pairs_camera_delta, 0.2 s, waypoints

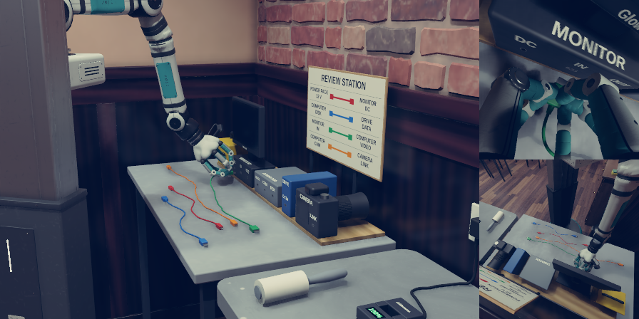R -38 38 1899, 67 70 26, -11 43 -89, 12, tips 0 -14 139, 7 -3 136, 8 9 139, -3 16 140, -15 -13 141. Base. Camera 550, -1 -97 -24

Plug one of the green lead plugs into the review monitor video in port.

position x=+2 y=+1 z=-3 rotation rx=+0.7 ry=-2.4 rz=-0.6 grip=-12 thumb thumb_x=+0 thumb_y=+2 thumb_z=-1 index index_x=-2 index_y=+2 index_z=-1 middle middle_x=-6 middle_y=-7 middle_z=-6 ring ring_x=+2 ring_y=-15 ring_z=-8 little little_x=+13 little_y=+14 little_z=-9
